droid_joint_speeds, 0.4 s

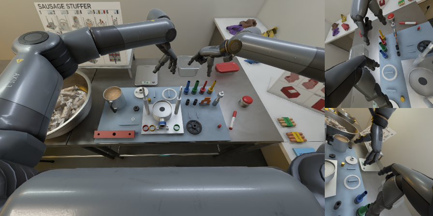R joints 65 79 -68 108 99 -38 -6, 613 -200 247, 4 11 -99, 69 71 11, 71, tips 17 -13 122, 29 105 124, 6 44 79, -13 40 72. L joints 86 34 -77 80 91 -72 3, 607 -16 235, -20 33 -92, -46 80 39, 96, tips 17 13 122, 29 -106 123, 6 -107 125, -18 -107 121. Torso joints 775. Base. Head 0 58. Camera 119 -1 655, 52 0 -85, -1 -100 0

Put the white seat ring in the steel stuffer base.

[-0.02, -0.01, -0.01, 0.01, -0.03, 0.03, 0.01, 0.40, 0.000, 0.023, 0.005, -0.003, -0.036, 0.002, 0.000, 0.002, -0.009, 0.001, 0.001, -0.008, 0.00, 0.00, 0.00, 0.00, 0.00, 0.00, 0.00, 0.00, 0.000, 0.000, 0.000, 0.000, 0.000, 0.000, 0.000, 0.000, 0.000, 0.000, 0.000, 0.000, 0.000, 0.000, 0.000, 0.000, 0.00, 0.00]
